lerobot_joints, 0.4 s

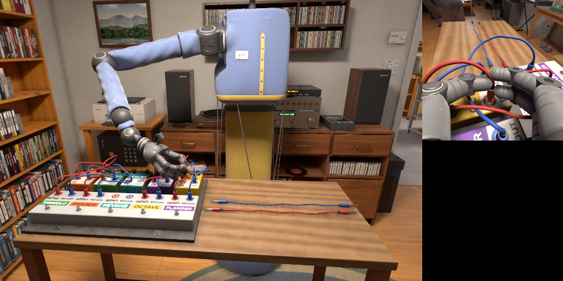R joints 63 70 -97 105 -12 27 142, 680 -264 110, 25 87 -42, 96 -27 1, 0, tips 0 -12 157, 15 4 159, -15 13 160. Torso joints 814. Base. Camera 1542 -36 537, -94 -13 -33, -13 99 -1
{"j1.pos": 63.2, "j2.pos": 70.0, "j3.pos": -97.3, "j4.pos": 105.4, "j5.pos": -12.2, "j6.pos": 27.5, "j7.pos": 142.1, "grip.pos": 0, "thumb_x.pos": 0.0, "thumb_y.pos": -11.8, "thumb_z.pos": 157.5, "index_x.pos": 15.2, "index_y.pos": 4.3, "index_z.pos": 158.7, "middle_x.pos": -15.2, "middle_y.pos": 13.2, "middle_z.pos": 159.9, "t1.pos": 814.3, "forward.pos": 0.0, "left.pos": 0.0, "turn_left.pos": 0.0}

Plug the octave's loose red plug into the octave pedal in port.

{"j1.pos": 61.9, "j2.pos": 69.4, "j3.pos": -97.4, "j4.pos": 104.7, "j5.pos": -11.4, "j6.pos": 27.4, "j7.pos": 141.6, "grip.pos": 0, "thumb_x.pos": 0.0, "thumb_y.pos": 5.5, "thumb_z.pos": 146.0, "index_x.pos": 15.2, "index_y.pos": -9.9, "index_z.pos": 149.8, "middle_x.pos": -15.2, "middle_y.pos": -4.8, "middle_z.pos": 149.9, "t1.pos": 814.1, "forward.pos": 0.0, "left.pos": 0.0, "turn_left.pos": 0.0}
